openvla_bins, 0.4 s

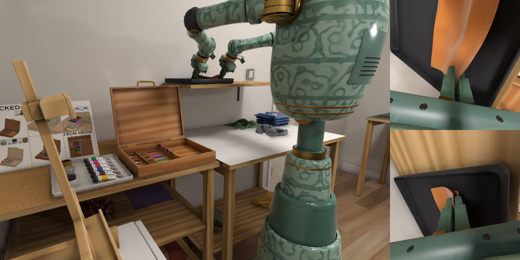R 161 -329 1467, -32 64 70, 41 76 -51, 3. L -6 -299 1364, -32 65 69, 41 75 -52, 4. Base. Camera 397, 0 -97 -23

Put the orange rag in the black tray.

131 132 123 128 128 128 11 132 132 123 128 128 128 12 128 128 128
